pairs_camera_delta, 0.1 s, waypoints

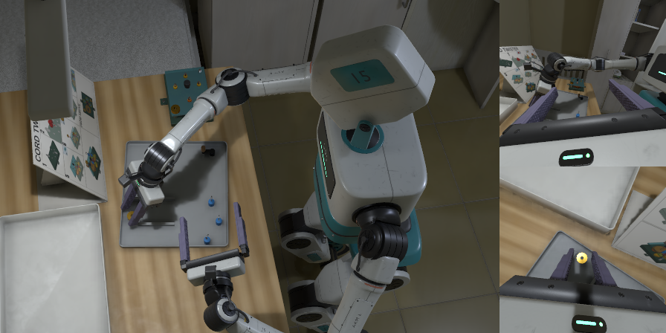R -333 131 1954, -41 60 69, -45 -79 42, 44. L -96 120 1716, -12 -81 57, 95 -27 -18, 128. Base. Camera 1814, 5 -49 -87

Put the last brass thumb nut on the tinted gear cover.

R: position x=+0 y=+2 z=+3 rotation rx=-0.1 ry=-0.1 rz=+0.1 | L: position x=+0 y=+0 z=+0 rotation rx=+0.0 ry=-0.1 rz=-0.1 | base forward=+0 left=+0 turn_left=+0.0
